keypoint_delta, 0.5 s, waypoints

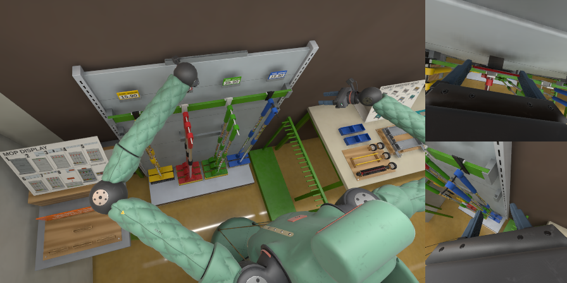R 682 884 683, -58 70 42, 59 0 81, 60. L -66 799 641, -11 88 46, 97 0 24, 102. Base. Camera 1355, 8 91 41, 100 -9 0

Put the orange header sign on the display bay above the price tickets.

R500499499 L467488431 B500500500
